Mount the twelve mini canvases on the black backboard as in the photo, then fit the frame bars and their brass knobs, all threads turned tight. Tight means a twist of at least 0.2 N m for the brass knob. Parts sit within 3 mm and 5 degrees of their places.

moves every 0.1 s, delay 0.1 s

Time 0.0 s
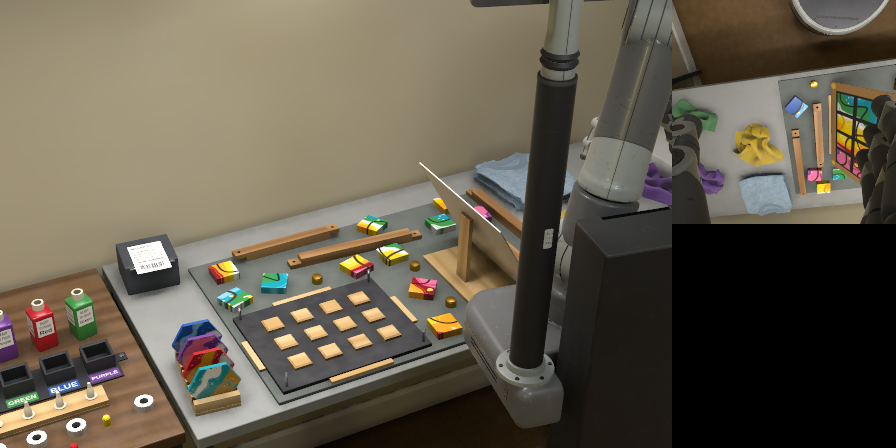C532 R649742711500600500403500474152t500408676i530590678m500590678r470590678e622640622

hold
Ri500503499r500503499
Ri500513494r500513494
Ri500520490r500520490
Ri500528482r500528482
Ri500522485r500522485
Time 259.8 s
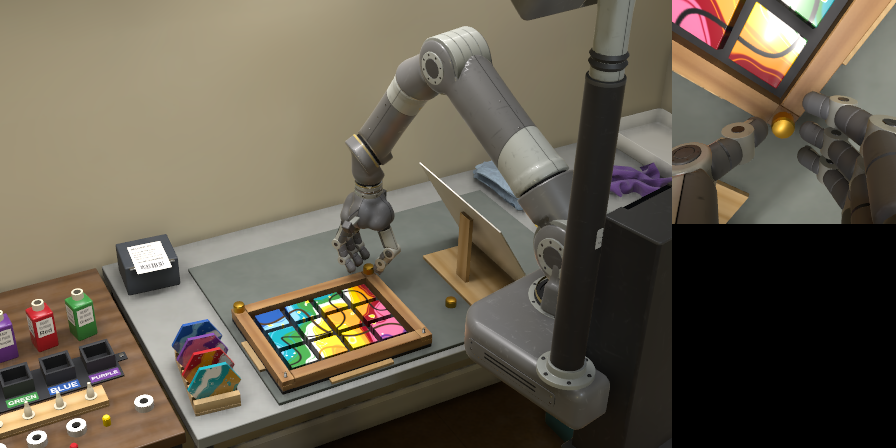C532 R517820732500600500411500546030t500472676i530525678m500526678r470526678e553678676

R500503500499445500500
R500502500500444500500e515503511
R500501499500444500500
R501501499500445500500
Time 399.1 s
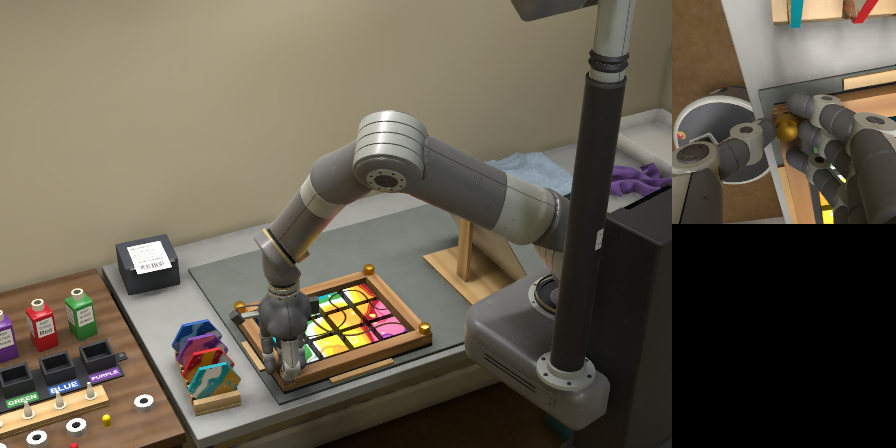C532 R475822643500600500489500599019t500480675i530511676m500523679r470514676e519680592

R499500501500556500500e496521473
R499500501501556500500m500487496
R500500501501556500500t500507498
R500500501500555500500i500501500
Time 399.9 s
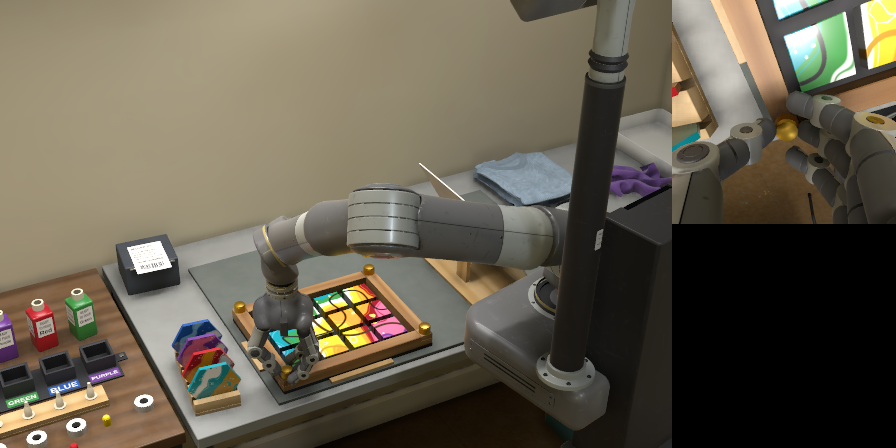C532 R474822644500600500600500496019t500480675i530511676m500523679r470513676e516699572

R501500501500551500500
R501500501500544500500t500507498m500487496e500526485
R501500500500533500500r500499500
R500500500500517500500
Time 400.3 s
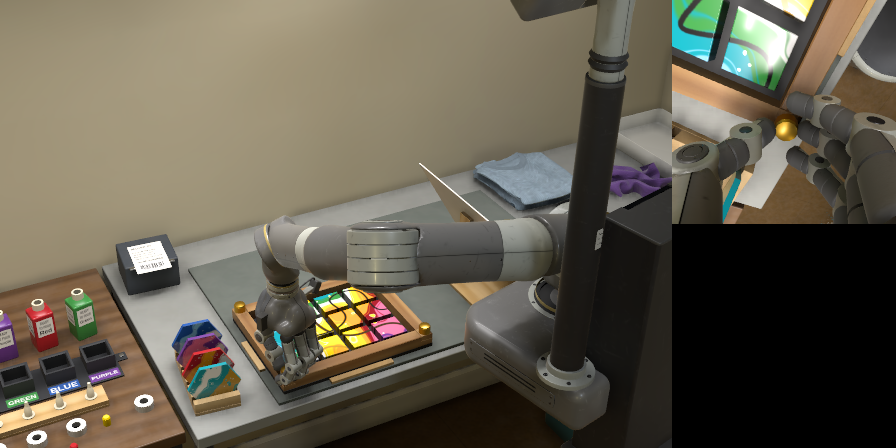C532 R474822644500600500569500427019t500480675i530511676m500523679r470514676e516710565

hold
Rm500488496
hold
Rt500504499m500493498
R501500500500498500500t500501500m500498500
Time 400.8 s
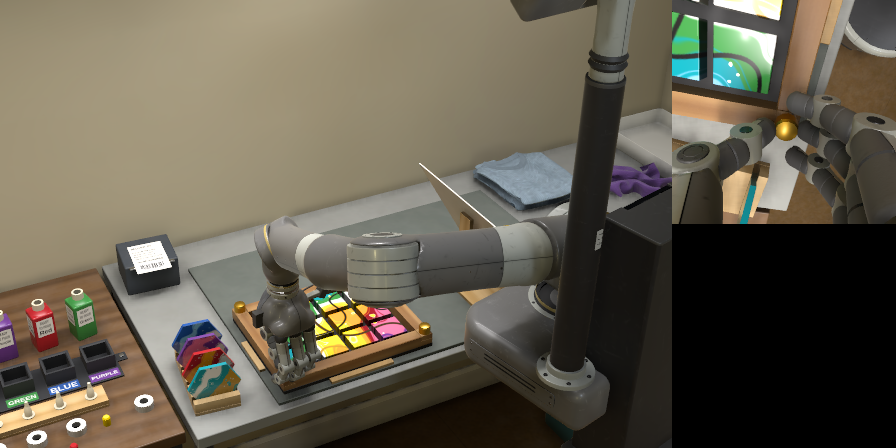C532 R474822644500600500557500418019t500480676i530511676m500523679r470513676e516712564

R501500499500496499500t500499500i500501500m500501500r500501500e500502499
R501500499500492499500t500498500i500503500m500502500r500503500
R501501499500485500500t500497499i500504500m500504499r500505500
R501501499500474500500t500495499i500508500m500505499r500507500
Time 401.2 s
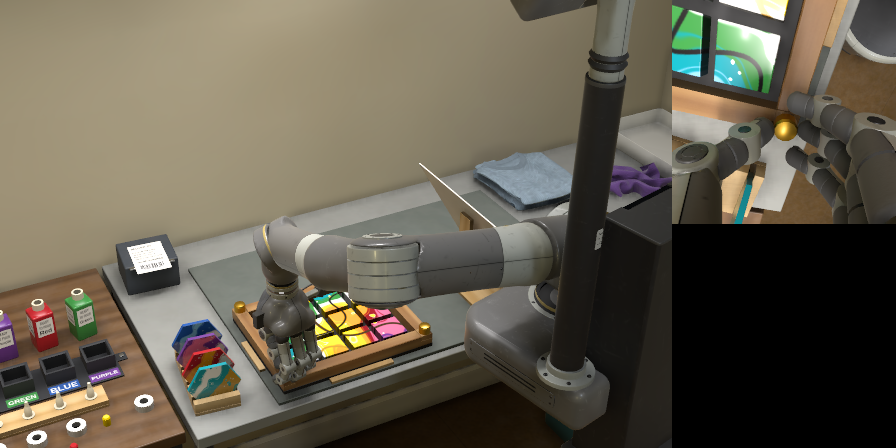C532 R475822644500600500563500422023t500478676i530512676m500524680r470514676e516712564

R501500499500464500500t500493499i500511501m500503499r500509501
R501499500500456500500t500493500m500500499
R501499501500451500500t500497500i500507501r500505501e500480514
R500500501500448500500t500500501i500504501r500503501
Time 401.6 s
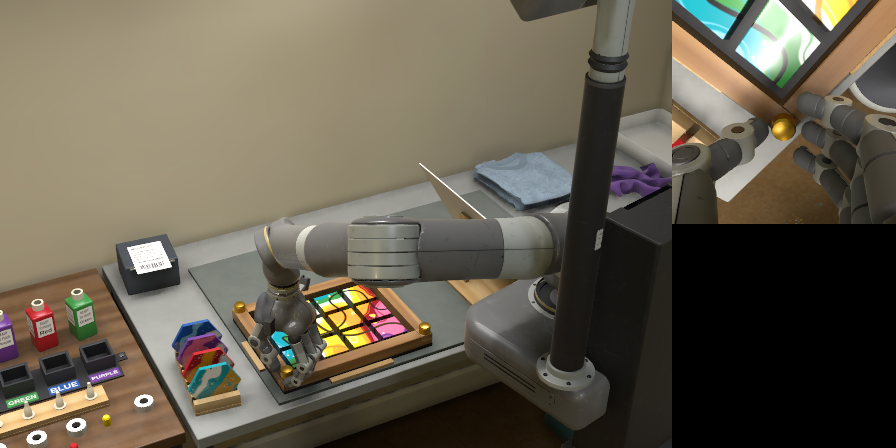C532 R475822644500600500593500464032t500472675i530522677m500527679r470522677e516705568

R500500500500447500500m500499500
R500499500500446500500
R501499501500446500500t500501500e501480519
R500500501500446499500
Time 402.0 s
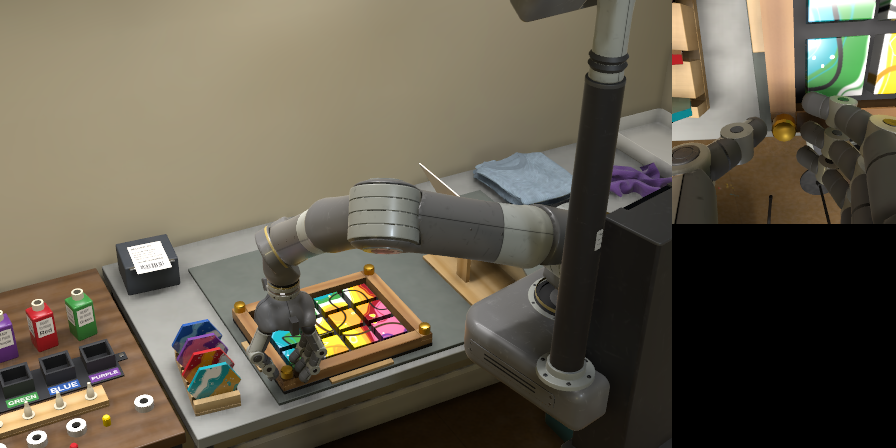C532 R475822644500600500590500545032t500471676i530525678m500526678r470525678e517694576

R500500500500445499500
R500499500500444500500
R500499501500444500500
R500500500500444500500e503484525
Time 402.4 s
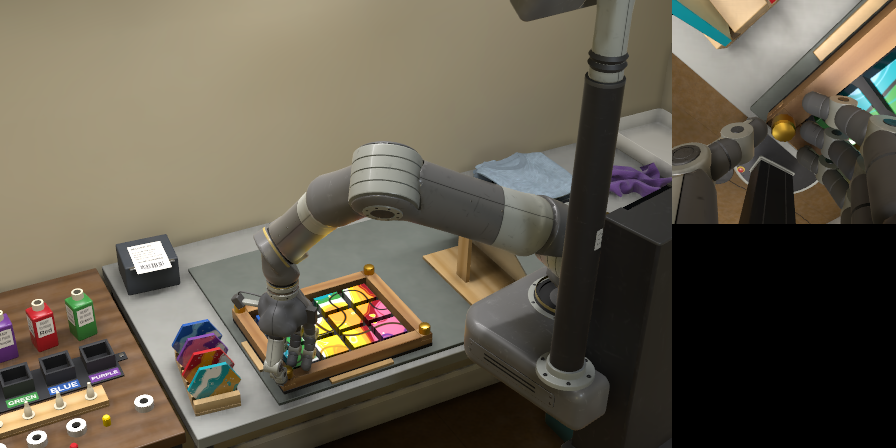C532 R475822644500600500525500597031t500472676i530525678m500526678r470525678e518685586

R499500500499444500500
R500500500500444500500
R500499500500444500500
R500499499500444499500e504490524
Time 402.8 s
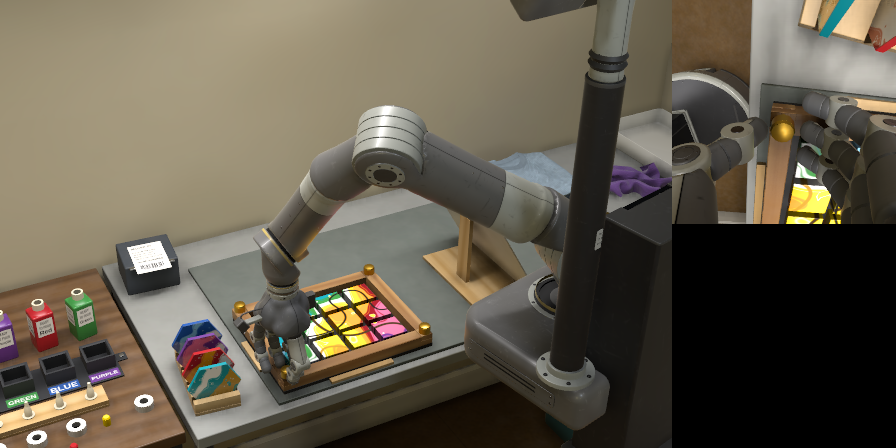C532 R474822644500600501441499581031t500472676i530525678m500526678r470525678e520678598

R500500500500444499500
R500500500499444500500
R500499500499444500500e505493524
R501500500500444500500
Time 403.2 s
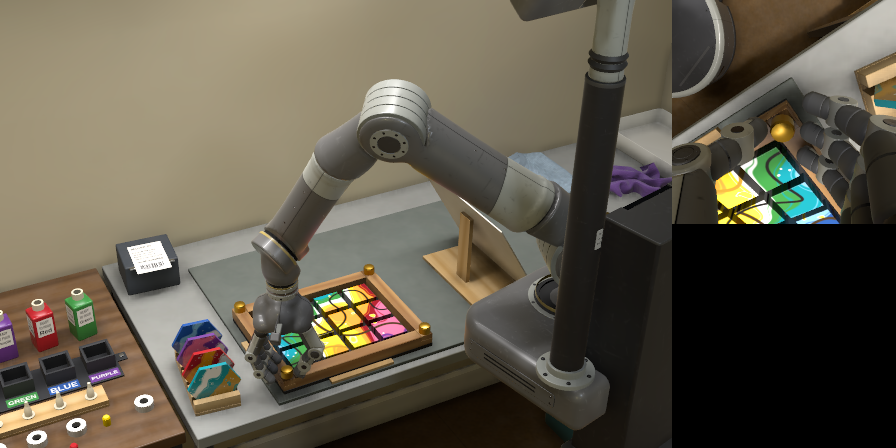C532 R474822644500600500400500506031t500472676i530525678m500526678r470525678e522673610

R501500498500444500500
R501500500500445500500
R501500501500445500500
R500500500500444500500e505498521
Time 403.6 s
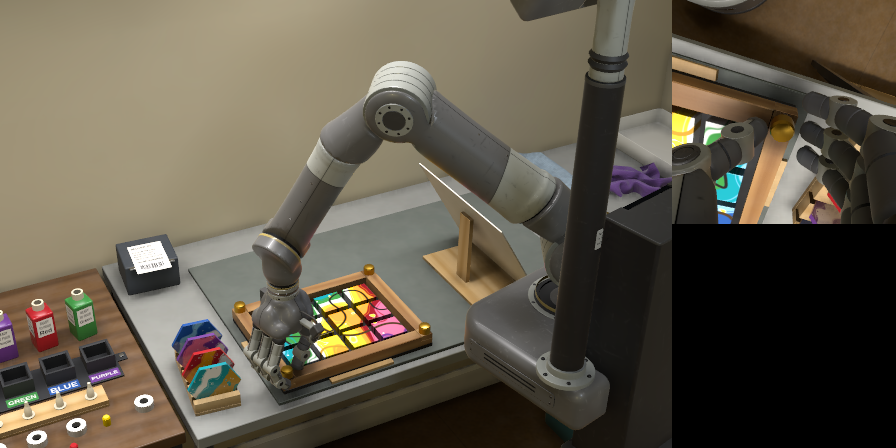C532 R475822644500600500431500427031t500472676i530525678m500526678r470525678e525671620

R500500499500444499500
R501500500500444499500
R501500501500444500500
R501500501499445500500e506501521
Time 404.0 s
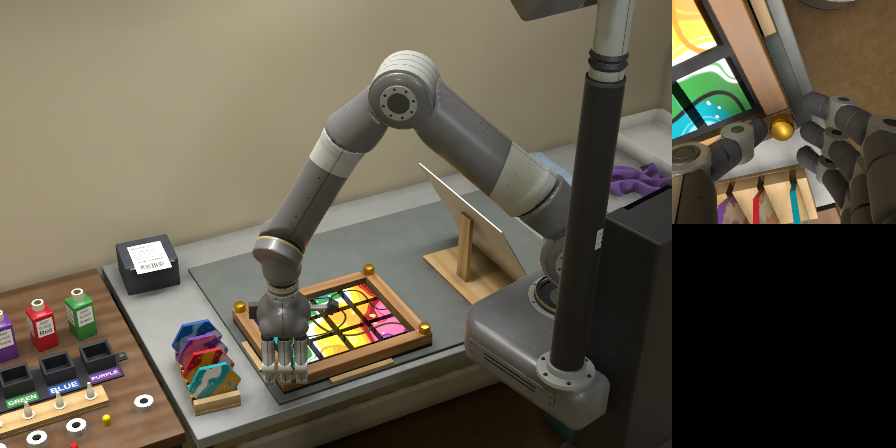C532 R475822644500600501512501401031t500472676i530525678m500526678r470525678e527670630

R500500500499445500500
R500500499500451500500
R501500500500461500500e506503520
R500500500500476500500
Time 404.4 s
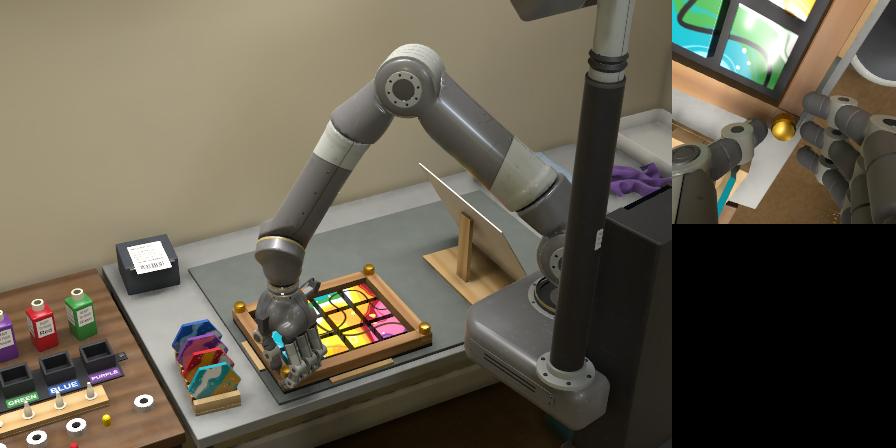C532 R475822644500600500581500442031t500472676i530525678m500526678r470525678e530671639

hold
hold
hold
R500500501500502500500t500503500i500499500m500497500r500498500e501501505
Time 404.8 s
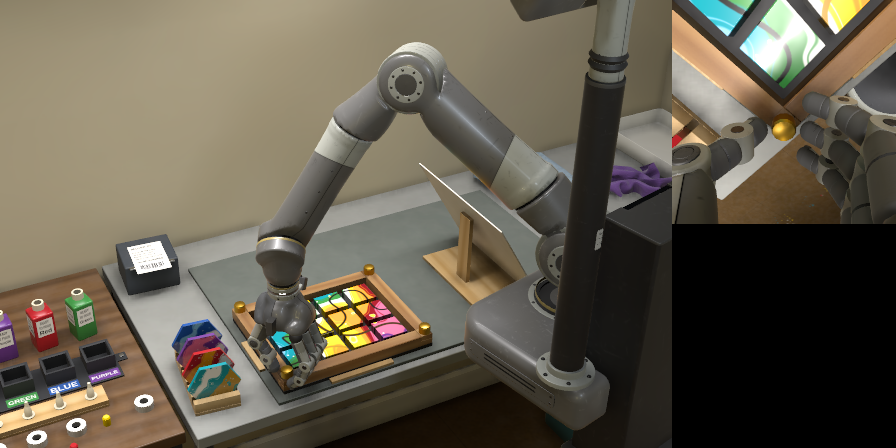C532 R475822644500600500592500461031t500472676i530525678m500526678r470525678e531671642

R500500501500504500500t500505500i500496500m500495500r500496500e502501507
R500500501500508500500t500505500m500495500r500495500e501501505
R499500500500513500500t500505500i500496500m500495500r500495500
R499500501500523500500t500505500i500496500m500499500r500495500
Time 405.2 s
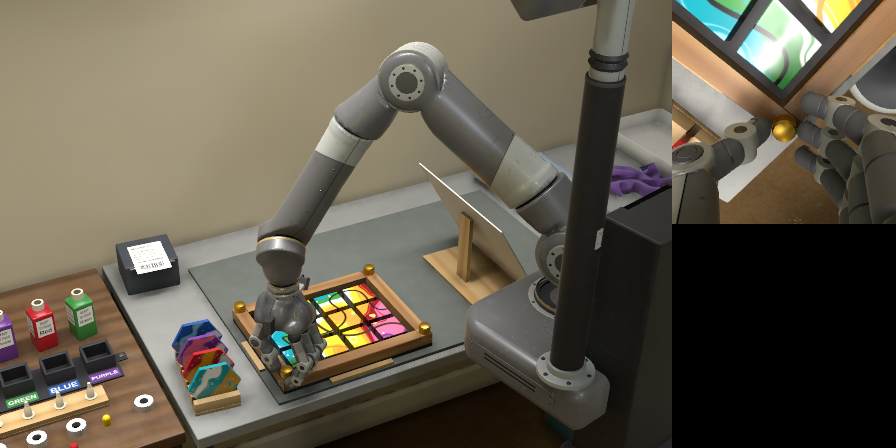C532 R475822644500600500589500454024t500475676i530523678m500523678r470522678e532672644

R499500501500534500500t500501500i500496500
R500500501500545500500i500496500
R500499501500553500500t500507497i500499499m500493498r500498499
R501499500500556500500t500515494i500496498m500489496r500495497
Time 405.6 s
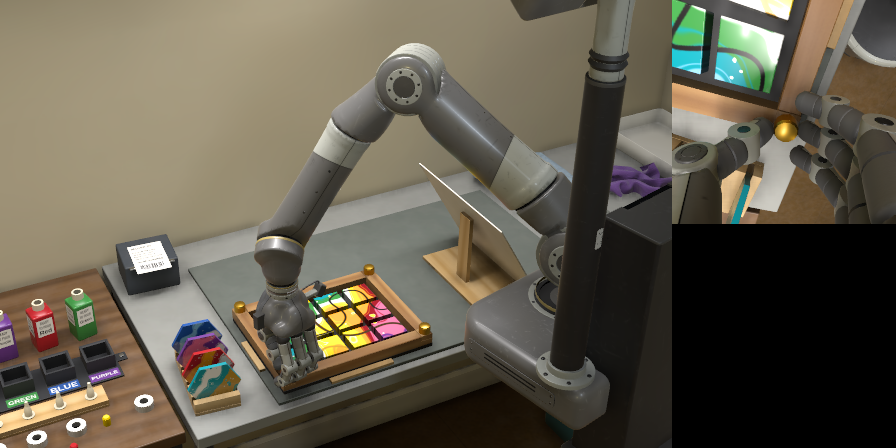C532 R474822644500600500563500423023t500478676i530519678m500523679r470518678e530671640

R501500500500556500500t500520492i500494497m500486495r500492497
R501500500500556500500i500494498e494498475
R501499499501556500500m500485495r500495499
R501499497501557500500t500515494i500497500m500483495
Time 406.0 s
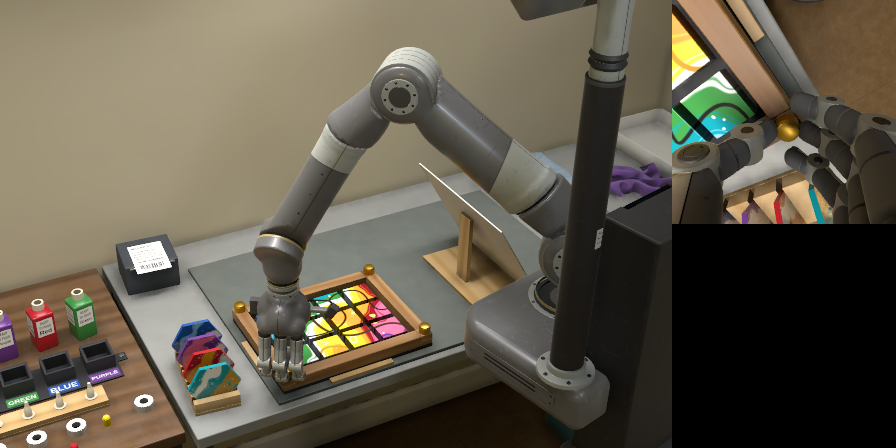C532 R475822645500600500482500402019t500482675i530514675m500524679r470512675e528670631

R500500497500556500500t500514495i500499500r500499500
R500500498500556500500t500513495m500484495r500501500
R499499498500556500500t500511496i500501501r500501501
R499500498500556500500t500510496i500502501m500487496r500502501e494504473
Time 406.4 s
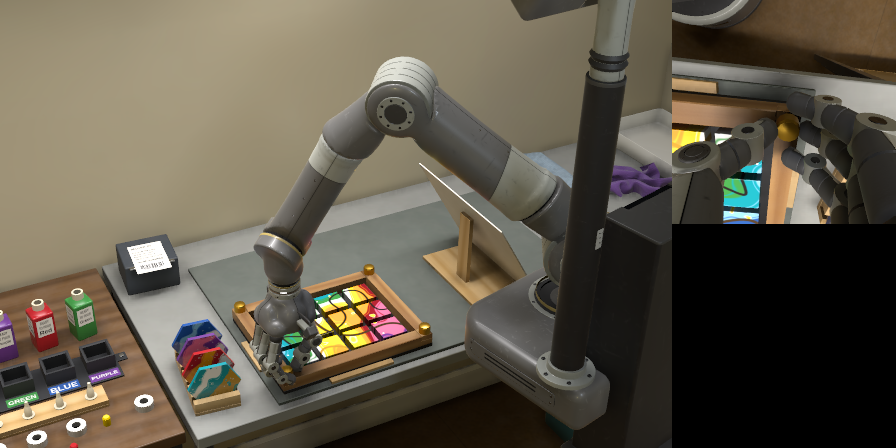C532 R476822644500600500408500461019t500482675i530511675m500524679r470509675e525671621

R499500498500556501500t500509497i500503501m500486496r500502501
R498500498501556501500t500508497m500488497r500502501
R498500499500556500500t500508497m500488496
R498500499500556500500t500508497i500502500r500502500
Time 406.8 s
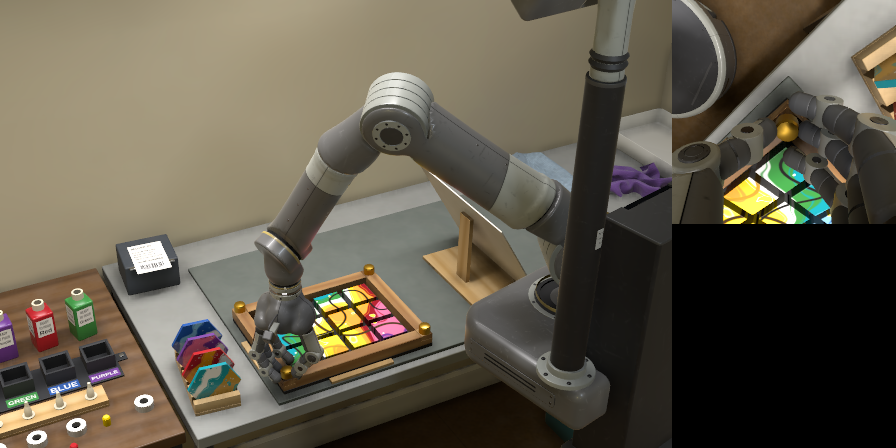C532 R475822644500600500411500546019t500481675i530513676m500523679r470511676e522673609

R498500500500556500500t500507497r500502500e494512470
R499500500500556500500
R499500500501556500500t500509496
R499500500501557500500t500511496i500498500m500487496r500499500
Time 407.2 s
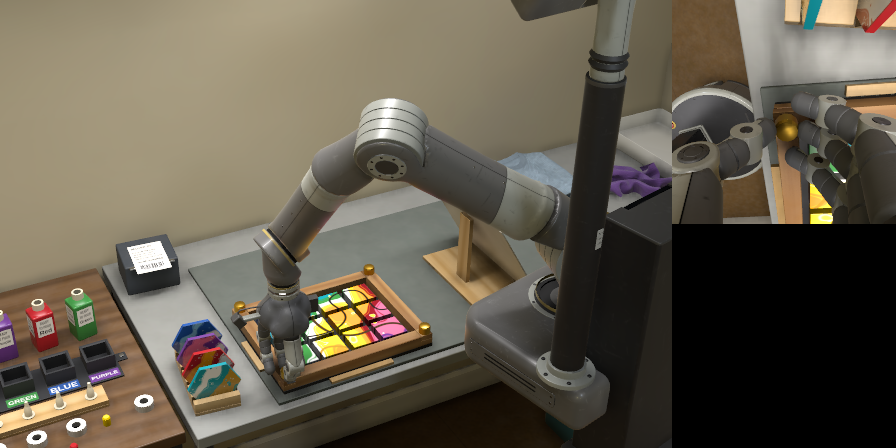C532 R475822643500600500478500598019t500480675i530515676m500523679r470513676e520678597

R499500500500556500500t500512496r500498500
R499500501500556500500t500513495m500486495r500497499
R499500502501556500500i500498499m500485495e496522473
R500500502501556500500t500511496i500499500r500499500
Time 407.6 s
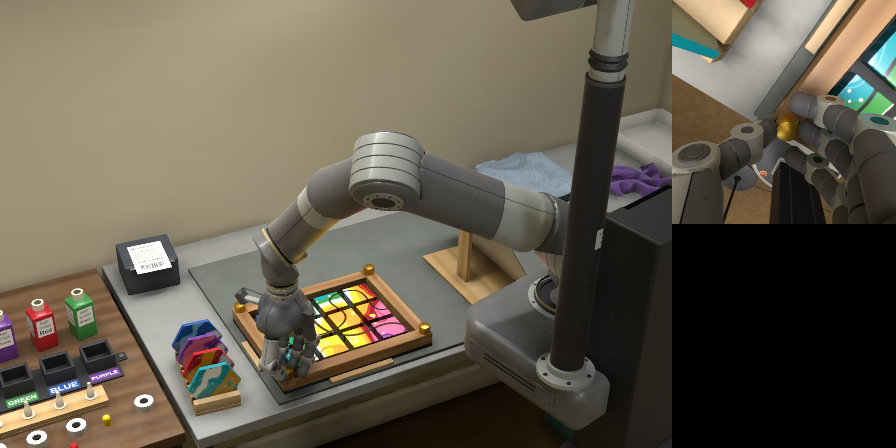C532 R474822643500600500561500579019t500481675i530513676m500524679r470512676e518685586

R500500502500556500500t500509497m500486496
R501500502500555500500i500501501m500487496r500501501
R501500502501554500500t500508497m500488496e498524479
R501500501501554500500t500507498i500502501m500489497r500502501
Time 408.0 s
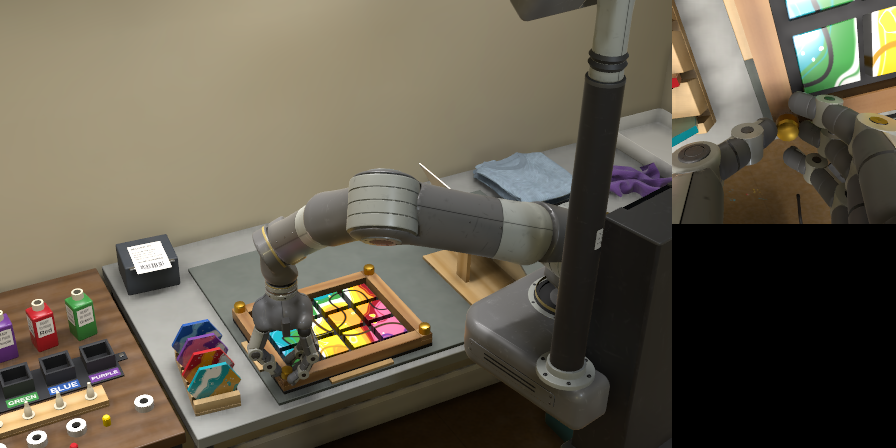C532 R474822644500600500600500504019t500481675i530513676m500523679r470511676e516695576

R501500501500553500500t500506498
R502500501500547500500t500505498i500502500m500490497r500502500e499527483
R501500500500539500500i500502500r500502500e500527484
R501500500500524500500t500505498
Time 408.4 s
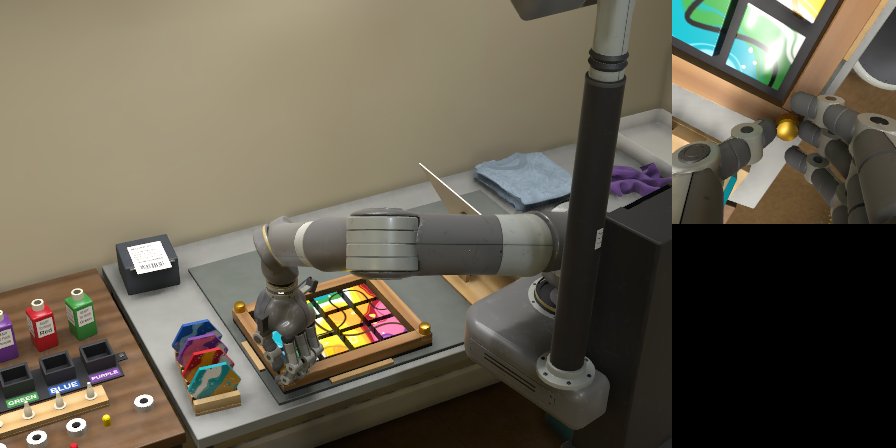C532 R474822644500600500573500432020t500481676i530515677m500523679r470513677e516706568

Rt500506498m500489496
R500500500500501500500t500508497i500499500m500488496r500499500
Rt500509497
Rt500508498m500489497
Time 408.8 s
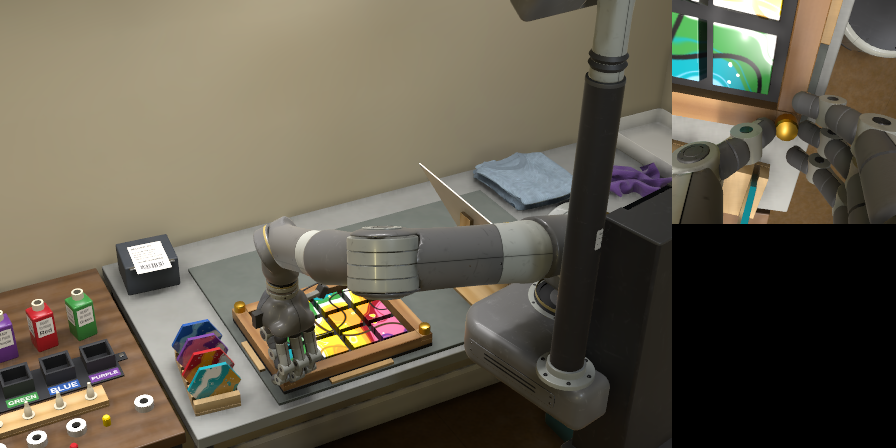C532 R474822644500600500557500418020t500480676i530516677m500523679r470514677e516710565

R501499500500499500500t500503499m500496499
R501499499500497500500t500499500i500501500m500501500r500501500
R501500499499493500500t500498500i500503500m500502500r500503500
R501500499499489500500t500497500i500505500m500503500r500505500
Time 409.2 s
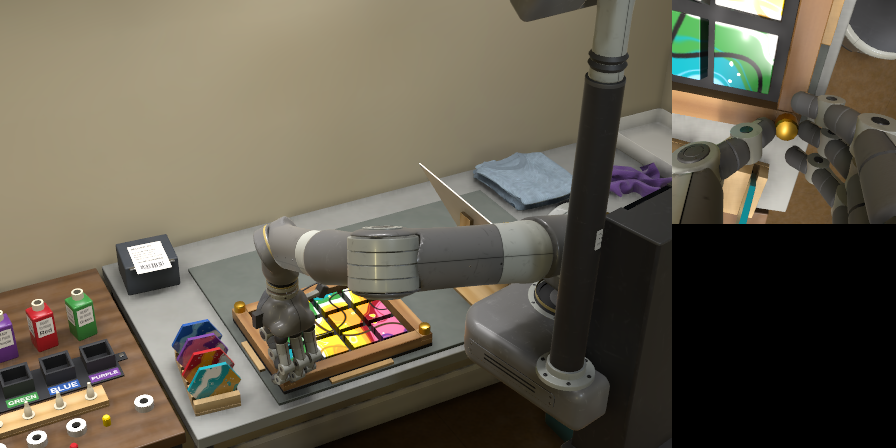C532 R474822644500600501559501419021t500479676i530515677m500524679r470513677e516710565

R501500499500479500500t500496499i500506500m500504499r500506500
R501500499500468500500t500494500i500507501r500509501
R501499500500458500500t500494499i500506501m500501499r500508501e500483511
R501500501500450500500t500496500m500499499r500506501
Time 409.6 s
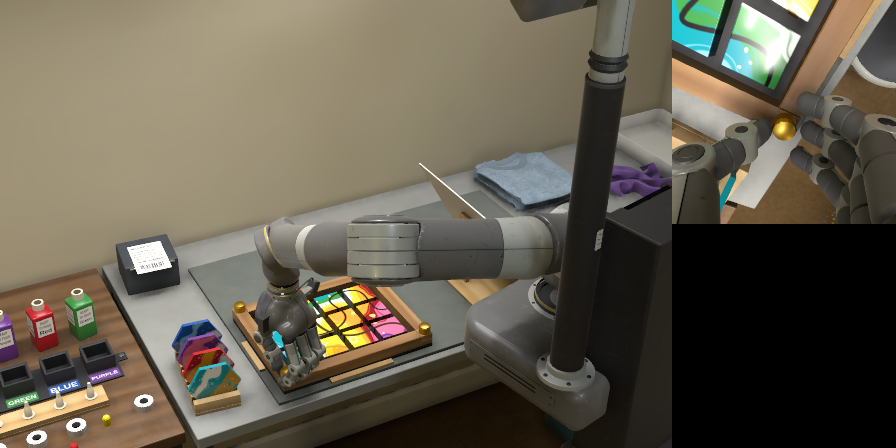C532 R475822644500600500581500442029t500475676i530521677m500527679r470519677e516705568

R501500500500447500500t500499500i500503501
R500499500500446500500m500499500
R500499501500446500500
R500500501500446500500e502481519
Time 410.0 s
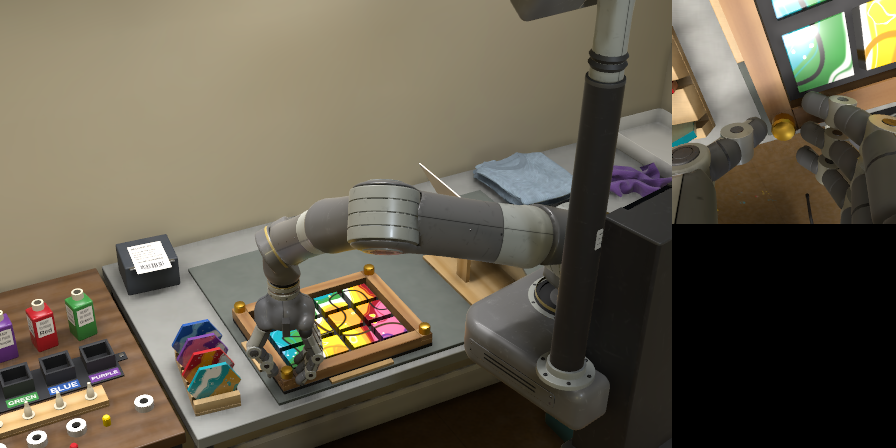C532 R475822644500600500598500518032t500472676i530525678m500526678r470525678e517695575

R500500500500446500500
R500499500500445500500
R500499501500444500500
R500500501500444500500
